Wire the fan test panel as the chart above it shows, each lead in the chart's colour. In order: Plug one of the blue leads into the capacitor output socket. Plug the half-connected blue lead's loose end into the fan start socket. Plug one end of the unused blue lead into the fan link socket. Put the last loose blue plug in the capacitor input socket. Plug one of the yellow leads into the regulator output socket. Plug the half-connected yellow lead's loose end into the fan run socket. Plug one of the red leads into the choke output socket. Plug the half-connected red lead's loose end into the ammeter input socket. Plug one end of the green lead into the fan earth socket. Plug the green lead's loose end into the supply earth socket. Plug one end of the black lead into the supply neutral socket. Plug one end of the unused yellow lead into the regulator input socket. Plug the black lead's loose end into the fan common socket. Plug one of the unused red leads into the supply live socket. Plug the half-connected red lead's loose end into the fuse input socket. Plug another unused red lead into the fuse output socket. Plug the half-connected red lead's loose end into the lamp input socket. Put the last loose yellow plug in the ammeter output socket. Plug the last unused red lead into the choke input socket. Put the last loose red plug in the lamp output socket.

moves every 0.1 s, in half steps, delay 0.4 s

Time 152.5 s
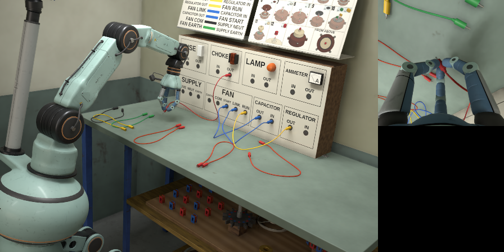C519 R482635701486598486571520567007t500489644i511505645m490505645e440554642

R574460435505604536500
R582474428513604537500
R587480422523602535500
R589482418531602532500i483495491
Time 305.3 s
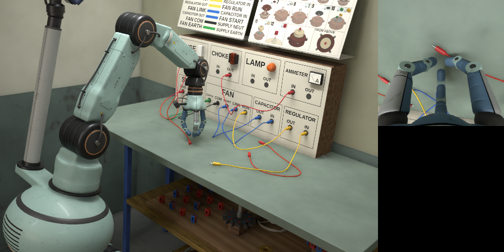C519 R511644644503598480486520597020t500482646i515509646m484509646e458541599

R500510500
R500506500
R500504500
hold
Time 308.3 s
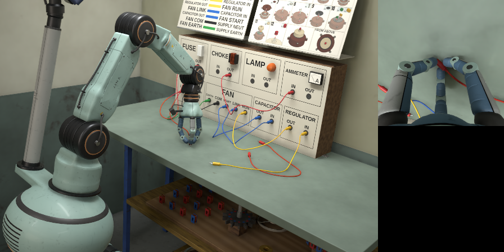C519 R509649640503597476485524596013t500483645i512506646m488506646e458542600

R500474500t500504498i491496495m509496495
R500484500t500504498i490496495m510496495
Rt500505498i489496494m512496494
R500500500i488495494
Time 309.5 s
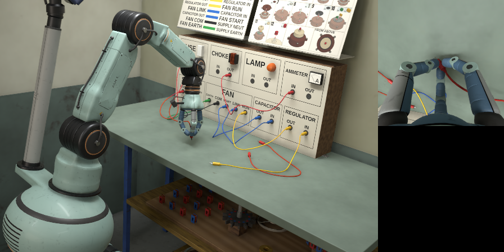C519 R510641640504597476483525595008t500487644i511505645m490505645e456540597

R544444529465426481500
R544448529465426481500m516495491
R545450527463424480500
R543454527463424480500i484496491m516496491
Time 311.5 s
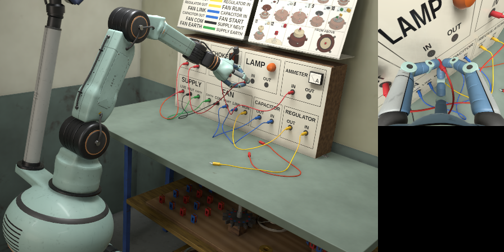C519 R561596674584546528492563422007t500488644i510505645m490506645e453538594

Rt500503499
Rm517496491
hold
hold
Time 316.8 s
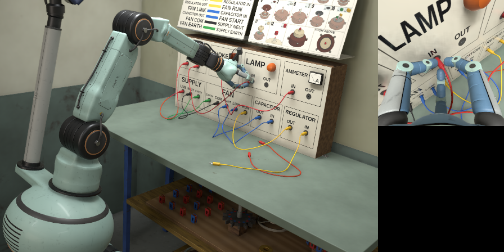C519 R564596677584544531494565424016t500484643i515507645m486508645e456540597

R460514430552550535500t500498501
R467518429554556536500
R472520432553558534500t500499500
R477522436552560531500t500499500m499500500
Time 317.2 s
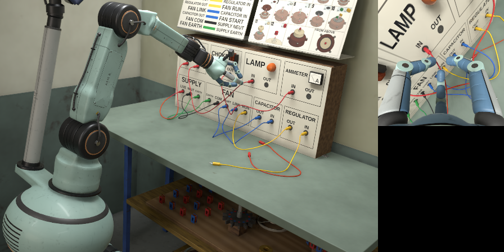C519 R551594665582551527468579448025t500480646i518510646m482510646e447534587

R481522441550562530500t500502499i497499499m502498499
R485522442548564529500t500510496i487493494m512493494
R486522445545564527500t500503499i496498498m504498498
R489524444545568526500t500510496i487493494m513493494
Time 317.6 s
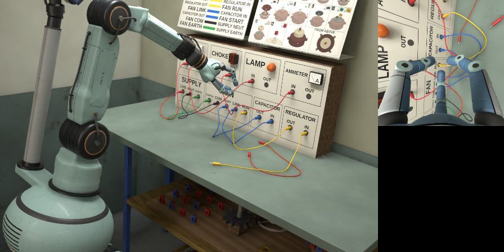C519 R544598650577562517437578502027t500478646i519511646m482511646e440530580

R491524445542570524500t500498502i502501502m498501502
R491524445540572523500t500507497i491495496m509495496
R491524447538572522500t500497502i503502503m497502503
R493524448536574521500t500496503i507504504m493504504
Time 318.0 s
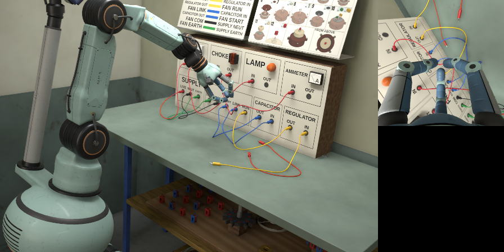C519 R540603637568573506438553558013t500484644i512507643m488507643e438530577

R496526447534576522500
R496526447532576522500
R496528447530578521500
R498528448528578520500t500499500
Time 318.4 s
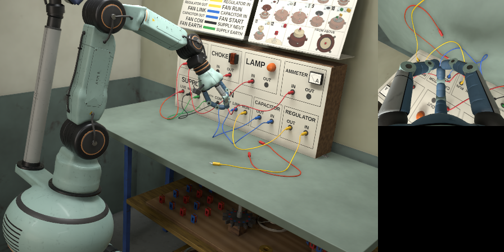C519 R538609625556583496474522594006t500487644i508505643m492505643e437529577

R500530447526580521500
R500532447521578521500
R502534448519578520500
R502538444518580522500
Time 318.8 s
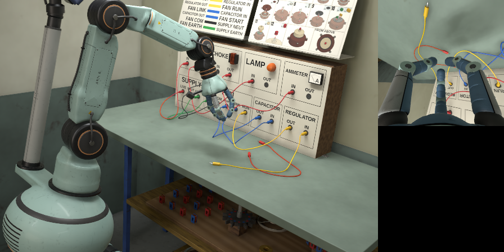C519 R536615613538592490530498595019t500483647i515509646m485509646e440530579

R504540444516578523500
R507546443514580526500
R508554451511574527500
R510564456511570529500
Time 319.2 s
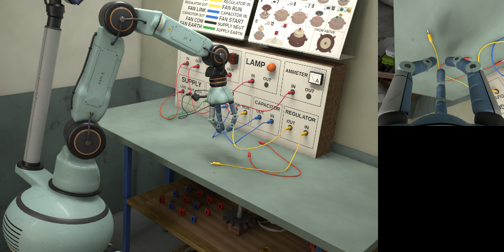C519 R536623602516598490579493560020t500482647i515509646m485509646e447532581

R506560472508552526500
R502548492502528519500
R498530504500510509500
R498512504501502503500
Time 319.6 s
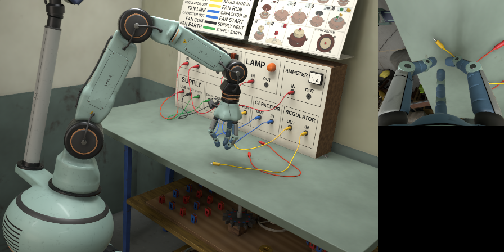C519 R536633590492600498599508506020t500482647i515509646m485509646e460536582

hold
hold
hold
R490510513
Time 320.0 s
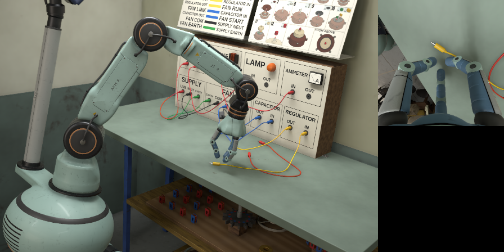C519 R537642589480598503597520487020t500482647i515509646m484509646e471542581

R482520525
R484522525498502499500
R491520515
R495516506
R499514502
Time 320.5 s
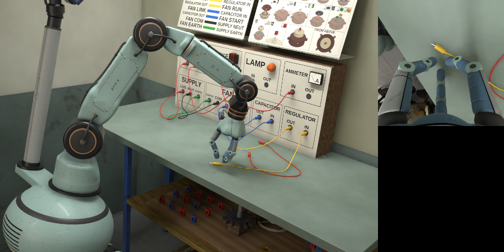C519 R536643590480598503597520487020t500482647i515509646m484509646e471542581

R500512500
R500508500
hold
hold
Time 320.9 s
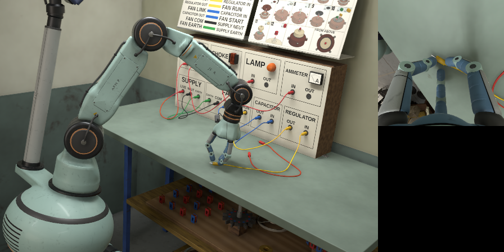C519 R533647593481598502597519486020t500482647i515509646m484509646e470542583

R498502499
hold
R497504501
R496504500
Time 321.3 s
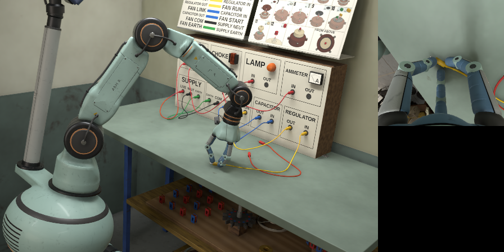C519 R533649593481598502597520486020t500482646i515509646m484509646e471542583

R496504500
R497506501500500500500t500499501
hold
hold
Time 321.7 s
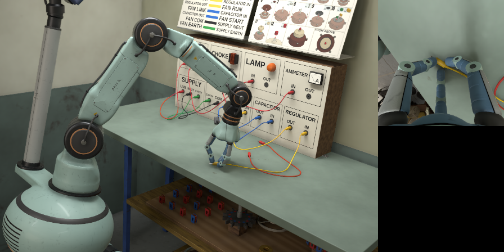C519 R533649593481598502597520486019t500482646i515509646m484509646e471542583

hold
R500506500500500504500i496498500m504498500
R500508500500500509500
R500508500501500507500i496497500m504498500
Ri500499500m504498500
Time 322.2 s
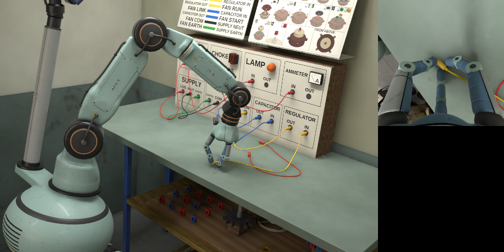C519 R532649593480598502597520486019t500483646i515509646m484509646e471542583

R497506501i501500500m504498500
R497506501t500502499i496498498m503498498
R497502501t500505498i492495496m506497496
R497498501
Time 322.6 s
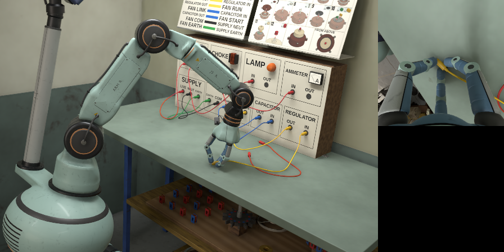C519 R532649594476597503596524487015t500483646i513507647m488507647e473543583

R500488500
R500480500i491495496m507496497
R500476500t500504499i491496496m508496496
R500476500t500504498i490496495m510496495
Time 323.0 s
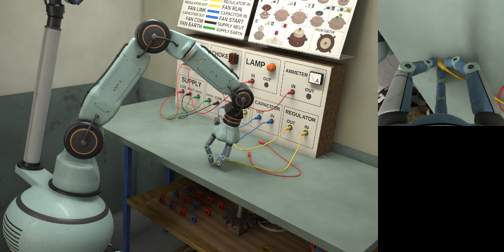C519 R532649594476597503596524487013t500484645i513507646m489506646e473543583

R500484500t500505498i489496494m511496494
R500494500t500505497i488496493m512496493
Rt500506497i487495493m513496493
Rt500506497i486495492m514495492
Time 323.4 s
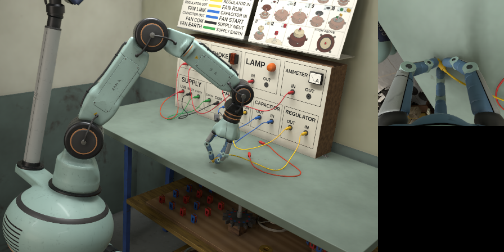C519 R531646594476597503596524487010t500486645i511505646m489505646e471542583

R502496501t500507497i485494491m515495491
R510480502502504501500i484494491m516495491
R523462507505510498500
R549442514513526495500
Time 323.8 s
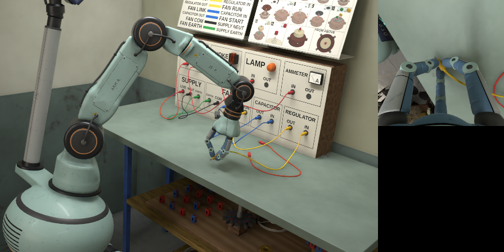C519 R532644594476597503596524486008t500487644i511505645m490505645e470542583

R569428521521544492500m516495491
R578428523528554491500i483495491
R577434525531562490500
R577442525534566489500
